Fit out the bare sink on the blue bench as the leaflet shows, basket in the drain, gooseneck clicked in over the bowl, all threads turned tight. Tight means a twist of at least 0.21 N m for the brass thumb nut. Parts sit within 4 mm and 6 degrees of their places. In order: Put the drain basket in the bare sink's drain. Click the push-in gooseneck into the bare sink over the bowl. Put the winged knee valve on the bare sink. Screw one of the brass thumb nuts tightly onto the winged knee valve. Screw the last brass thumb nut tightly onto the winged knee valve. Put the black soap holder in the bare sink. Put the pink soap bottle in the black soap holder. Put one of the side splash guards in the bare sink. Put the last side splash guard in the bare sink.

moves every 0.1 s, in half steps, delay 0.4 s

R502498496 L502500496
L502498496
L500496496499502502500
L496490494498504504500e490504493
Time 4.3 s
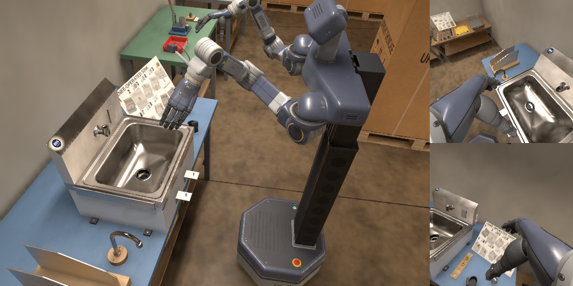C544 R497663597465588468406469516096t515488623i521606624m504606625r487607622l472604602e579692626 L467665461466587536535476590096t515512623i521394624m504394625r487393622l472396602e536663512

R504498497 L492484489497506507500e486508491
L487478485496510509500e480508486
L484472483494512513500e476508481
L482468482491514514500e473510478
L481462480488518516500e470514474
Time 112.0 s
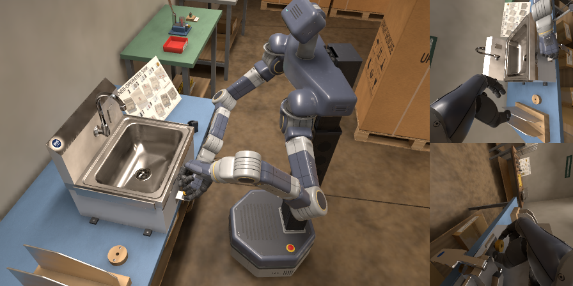C544 R475772457443582501499500400015t515525624i516567626m506544563r490543556l478542551e516728560 L484689397447582478550510414037t515479624i524427625m506427625r490459566l478461560e575700394

R540498519t503507499r500500503
R513498533t504509499e500508531
R477498533t501504500m500500502r500500502l501499502
R461498508t500501500i500501500m500500502l501499503
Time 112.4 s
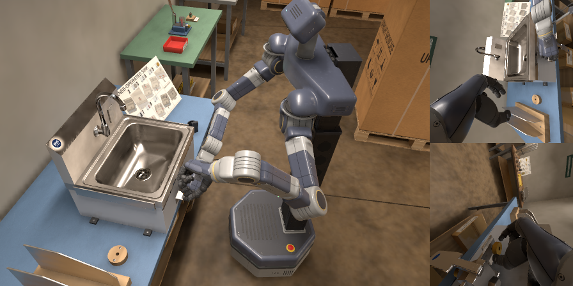C544 R475772455443582501498501400021t512519625i516567626m506544565r490543558l478541553e515726557 L483689397447582478550510414037t515479624i524427625m506427625r490459566l478461560e575700394

R458500486t499499500i500496499m500500502r500500502
R489500472i500494499m500500502r500499501
R527498471i500498499m500500502r500499501l500500501
R544498497499500502500m500500502r500499501l500500501
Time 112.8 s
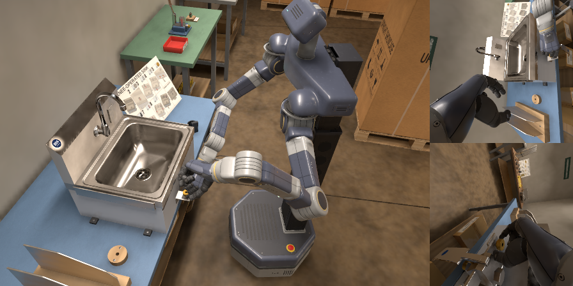C544 R476771460443582500499500400016t516527624i515573626m506543569r490543561l478540556e516728563 L484689396447582478550510414037t515479624i524427625m506427625r490459566l478461560e575700394

R546496520m500500502r500500502
R514496531t504508499i500501500r500500502
R475498532t502503500r500499501
R461500508t500501500r500499501l501500501
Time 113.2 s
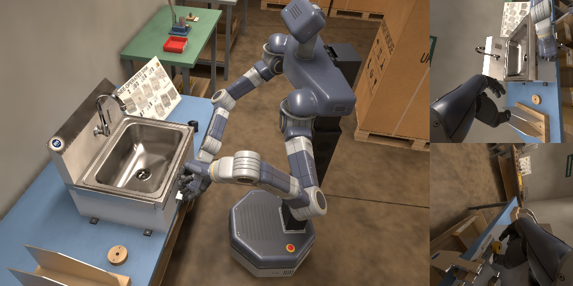C544 R475772455443582502498501400020t512520625i515567625m507543572r490542562l478539558e515726557 L483689397447582478550510414037t515479624i524427625m506427625r490459566l478461560e575700394

R458502486t499499500i499496500
R489500472i499494500r500499501
R527496471t500499500i500498500r500499501
R544498497m500500501
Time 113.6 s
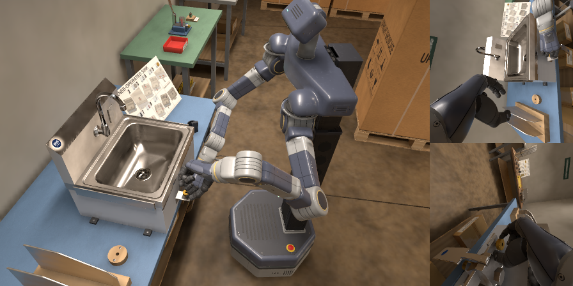C544 R476771460443582500499500400016t516527624i516573626m507543573r490541564l478539559e516729563 L484689396447582478550510414037t515479624i524427625m506427625r490459566l478461560e575700394

R546496520t503505500e507514523
R514496531t504508499
R476500531t501503500
R461502508
